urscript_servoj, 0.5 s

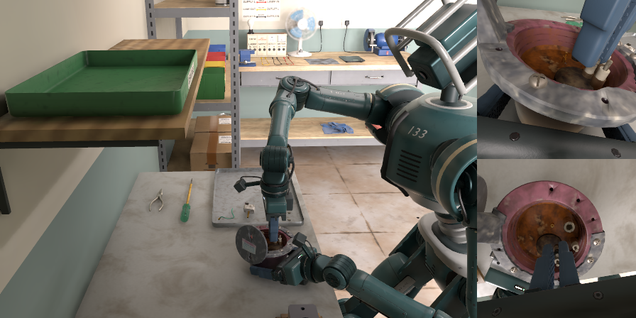R joints 102 8 -109 89 -77 73 79, 436 26 94, 0 0 -100, -2 -100 0, 8. L joints 1 26 -33 117 -151 29 -5, 449 35 24, 70 -65 -29, -68 -74 2, 99. Torso joints 351. Base. Camera 568 956 703, -5 -92 -39, -100 5 -1
servoj([1.7870, 0.1343, -1.9083, 1.5560, -1.3418, 1.2699, 1.3734]) # right
rq_move(237) # right
servoj([0.0122, 0.4547, -0.5676, 2.0352, -2.6426, 0.5010, -0.0892]) # left
rq_move(26) # left
set_torso([0.351])
set_base([0.000, 0.000, 0.0000])

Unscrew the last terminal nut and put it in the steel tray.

servoj([1.7622, 0.1389, -1.8781, 1.5538, -1.3683, 1.2942, 0.9674]) # right
rq_move(243) # right
servoj([0.0113, 0.4544, -0.5670, 2.0361, -2.6432, 0.4999, -0.0893]) # left
rq_move(49) # left
